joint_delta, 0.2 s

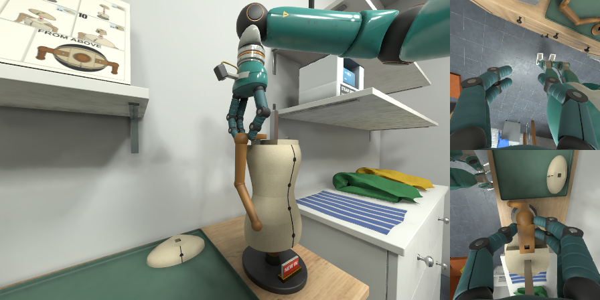R joints 110 96 -81 113 -66 95 -124, 372 -341 1139, 5 3 -100, 97 -25 4, 22, tips 0 -18 144, 12 21 146, -12 21 146. L joints 112 111 -81 131 -61 98 -44, 266 356 1127, 0 0 -100, 3 -100 0, 43, tips 0 31 146, 12 -29 147, -12 -30 147. Torso joints 487. Base. Head -46 2. Camera 171 -65 1114, 70 -72 -3, -72 -70 0

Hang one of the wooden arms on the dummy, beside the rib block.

R494501499505496493501485t500528487i500476490m500475489 L500500500500500500500499t500500500i500500500m500500500 B500500500 E501500
